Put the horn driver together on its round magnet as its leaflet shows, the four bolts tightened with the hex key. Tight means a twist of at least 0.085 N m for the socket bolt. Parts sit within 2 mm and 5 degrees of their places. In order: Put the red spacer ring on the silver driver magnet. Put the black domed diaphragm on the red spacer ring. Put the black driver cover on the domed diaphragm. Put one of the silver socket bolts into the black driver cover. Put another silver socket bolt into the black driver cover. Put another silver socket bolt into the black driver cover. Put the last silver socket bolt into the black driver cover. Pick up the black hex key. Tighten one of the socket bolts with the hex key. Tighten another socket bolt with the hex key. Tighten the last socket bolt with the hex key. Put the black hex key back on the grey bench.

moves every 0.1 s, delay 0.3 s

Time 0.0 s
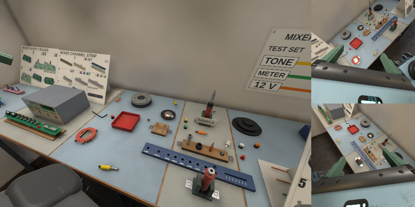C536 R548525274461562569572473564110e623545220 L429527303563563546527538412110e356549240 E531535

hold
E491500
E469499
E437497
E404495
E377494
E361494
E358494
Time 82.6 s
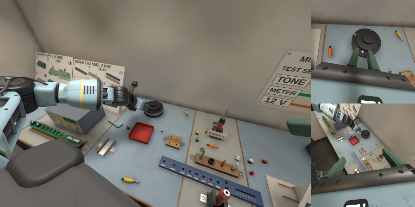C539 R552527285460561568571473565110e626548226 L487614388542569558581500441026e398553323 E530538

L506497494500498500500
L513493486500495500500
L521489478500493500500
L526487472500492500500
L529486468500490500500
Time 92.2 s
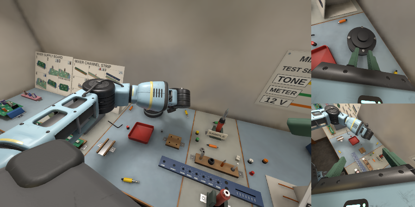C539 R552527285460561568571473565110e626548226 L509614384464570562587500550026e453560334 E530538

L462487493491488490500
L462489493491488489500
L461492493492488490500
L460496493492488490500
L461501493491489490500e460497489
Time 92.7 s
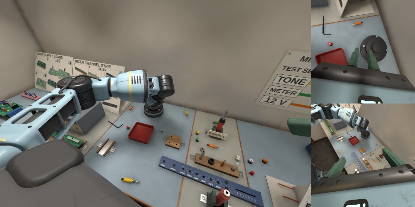C539 R552527285460561568571473565110e626548226 L490607382467583545575494566026e434558335 E530538

L461505493491489489500
L462509493492488489500
L462515493491488490500
L462517493491489490500
L462520493492488489500
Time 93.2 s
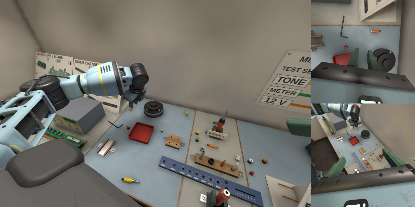C539 R552527285460561568571473565110e626548225 L471606378476593527560492580026e412557330 E530538

L463521494492488490500
L467519495493490491500
L473516495494492492500
L480512496495494494500
L487508498497492496500
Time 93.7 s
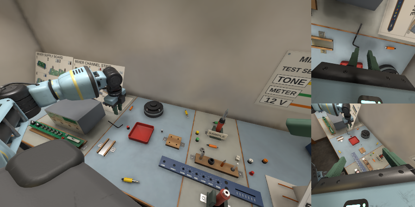C539 R552527285460561568571473565110e626548225 L448616374493600506536497593026e394559320 E530538

L493504499498476499500
L498501500499458501500
L500500500499450501500
L500500499499448501500e499496500
L500500500499448501500
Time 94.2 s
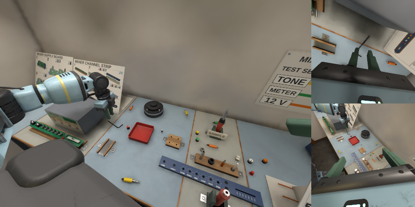C539 R552527285460561568571473565110e626548225 L438622373503600498512502599026e387559315 E530538

L501500500499448501500
L500500500499448501500
L500500500499448501500
L500500500498448501500
L500500500498448501500
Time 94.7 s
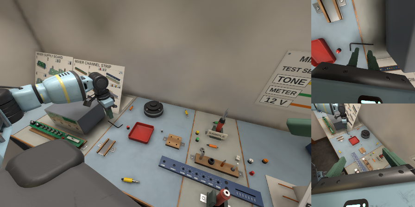C539 R552527285460561568571473565110e626548226 L438622373503600498425503566026e387558315 E530538

L500500500499448501500
L500500500499448501500e500498500
L500500500499448501500
L500500500499451501500
L500501500499470501500
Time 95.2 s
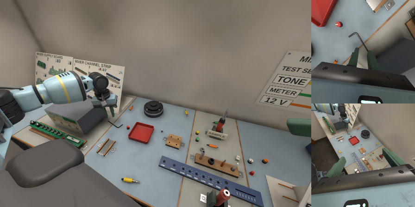C539 R552527285460561568571473565110e626548225 L438622373503600498404502474026e387559315 E530538

L500500500
hold
hold
L500510499
L500521498
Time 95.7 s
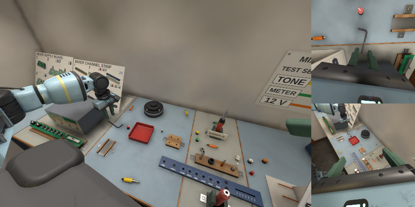C539 R552527285460561568571473565110e626548225 L438622373503600498440500420026e387559315 E530538

L499526498
L499525498
L500520499
L500516500
L500511500
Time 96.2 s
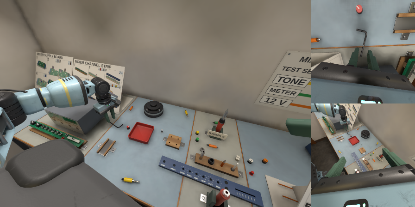C539 R552527285460561568571473565110e626548225 L438629372503600498440500420026e388561315 E530538

L500508500
L500504500
hold
hold
L500501500
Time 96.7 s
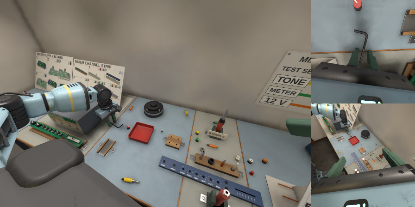C539 R552527285460561568571473565110e626548225 L438637372503600498440500420025e389563315 E530538

L500500500500500500475
hold
hold
hold
hold
hold
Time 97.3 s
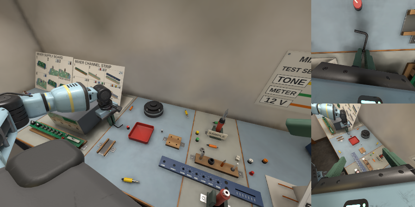C539 R552527285460561568571473565110e626548225 L438637372503600498440500420010e388563315 E530538

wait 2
L500489500
L500477500
L502468503499500498500e498488501
L506464506497500496500
L511460514495500493500
L516457521493500490500
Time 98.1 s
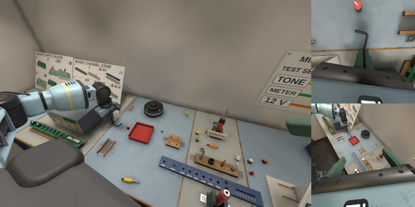C539 R552527285460561568571473565110e626548225 L438632372503600499440501420004e388562315 E530538

L519456524491500488500
L519456524491500488500
L517460521493500489500
L514465519494500491500
L510474514495500493500
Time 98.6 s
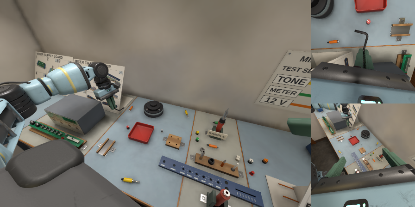C539 R552527285460561568571473565110e626548226 L445609380518598488440501420004e395558321 E530538

L507483509497500495500
L504492505
hold
hold
hold
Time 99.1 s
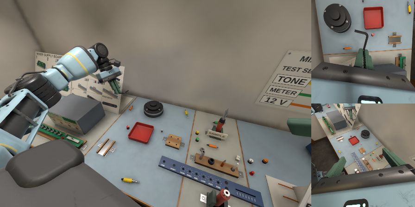C539 R552527285460561568571473565110e626548225 L451593389533592477440502420004e409554329 E530538

hold
B500500501
B499502507
B496505519
L498500500 B493509533
B490513546
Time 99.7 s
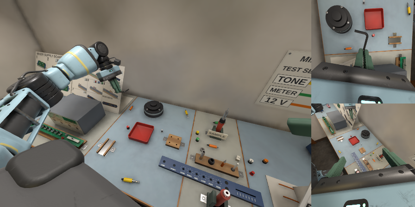C539 R552527285460561568571473565110e626548226 L452592389533591477440502420004e410554329 E530538

B488515557
B486517565
B485518569
B484519573
B484519574
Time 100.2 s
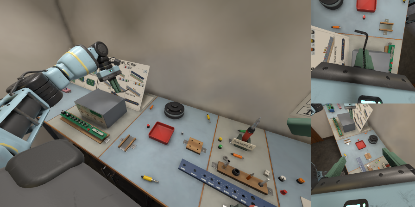C539 R552527285460561568571473566110e627548222 L451592389533591477440502420004e414554331 E530538

B485519570
B487517564
B488515557
B490512546
B493509534
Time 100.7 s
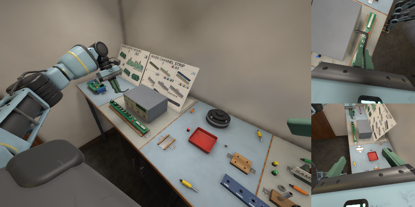C539 R552527285460562568571473566110e628548222 L452592389534591477440502420004e414554331 E530538

B496506521
B499502509
B502501509
B504502519
B507504533
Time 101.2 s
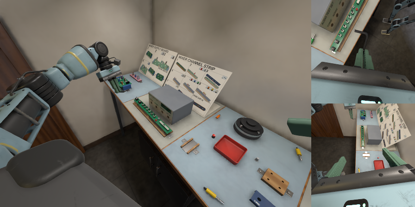C539 R552527285460562568571473565110e626548226 L452592389534591477440502420004e410554329 E530538

B509507546
B511509557
B513509565
B514509570
B515510573
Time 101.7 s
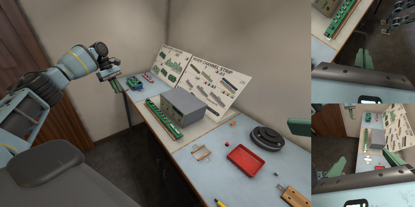C539 R552527285460561568571473565110e626548222 L451592389533592477440502420004e412554330 E530538

B515511574
B514510571
B513509567
B512508559
B510507550
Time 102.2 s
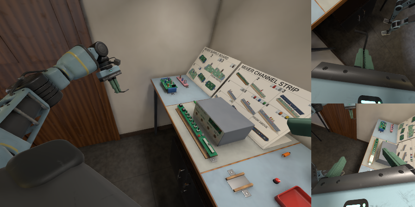C539 R552527285460561568571473566110e626548221 L452592389533591477440502420004e413554330 E530538

B508506540
B506504527
B503502513
hold
hold
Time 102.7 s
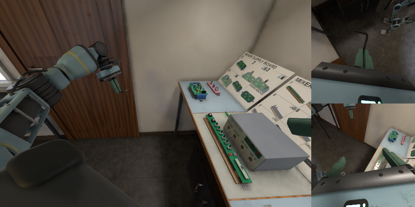C539 R552527285460562568571473566110e626548225 L452592389534591477440502420004e410554329 E530538

hold
hold
hold
hold
R498500499500498500500
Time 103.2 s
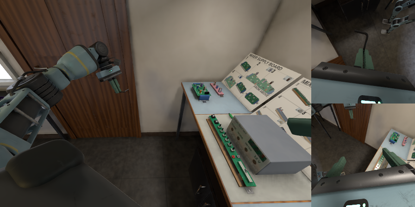C539 R552527285460561568571473565110e626548226 L452592389533591477440502420004e410554329 E530538

R496501498500495501500e502503497
R493502497500493502500e503502494
R491502495501491503500e503503493
R488502493502488504500e504505491
R487501492502486505500e504506491
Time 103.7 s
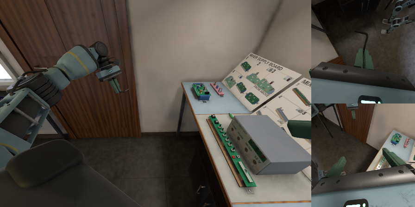C539 R551527284456561566568474569110e626548225 L452592389533591477440502420004e410554329 E530538

R486498491503484507500e505506488
R485495490504483509500e505507487
R486491489505484512500e506508485
R488487489507485515500e506509483
R492483491509487517500e506509481
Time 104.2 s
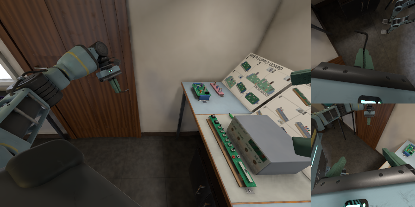C539 R544527280435553555551477583110e628551220 L452592389533591477440502420004e410554329 E530538

R497477494510490519500e505508481
R503474498511493521500e505508480
R511471503512498522500e505508478
R520470509512503524500e504508478
R529471514511508524500e503507477
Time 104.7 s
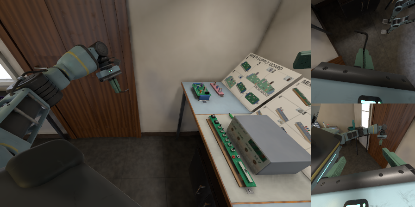C539 R540519275413525542537477590110e631555211 L452592389533591477440502420004e410554329 E530538

R538476520509514523500e503508476
R547481525508519521500e502505476
R555490528505523519500e501504477
R563498529502526517500e501503476
R567510529498528514500
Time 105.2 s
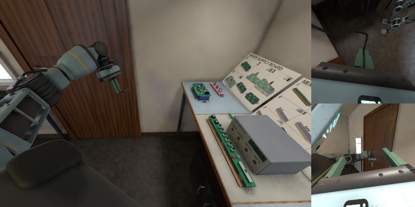C539 R555503283420473554559479578110e633559198 L452592389533591477440502420004e410554329 E530538

R570520527494531510500
R569528521491530508500e499499478
R566536515488529506500e498500481
R563544511484527503500e498499482
R558547504482525501500e498497482
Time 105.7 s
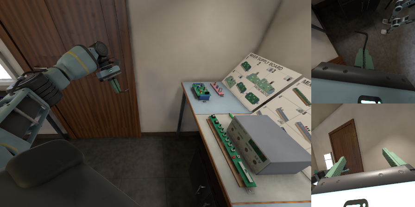C539 R591507298467460585593500536110e634560185 L452592389533591477440502420004e410554329 E530538

R551548498482522501500e498497484
R544547494482519500500e498498486
R536543492483515500500e498499489
R530539490484512500500e498497491
R524534489485510500500e499497491
